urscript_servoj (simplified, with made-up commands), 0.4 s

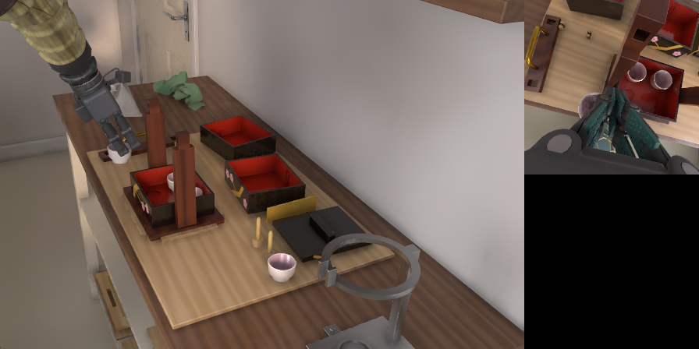R joints 144 16 66 127 -74 -56 89, 519 111 999, 39 9 -91, 22 -97 0, 4. Torso joints 476. Base. Camera 523 -967 1517, 23 84 -49, 97 -25 4
servoj([2.5196, 0.2871, 1.1438, 2.2251, -1.2943, -0.9813, 1.5535])
rq_move(246)
set_torso([0.476])
set_base([0.000, 0.000, 0.0000])

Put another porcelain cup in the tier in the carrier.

servoj([2.4868, 0.3958, 1.0664, 2.2112, -1.3377, -0.9879, 1.4322])
rq_move(255)
set_base([0.000, 0.000, -0.0001])
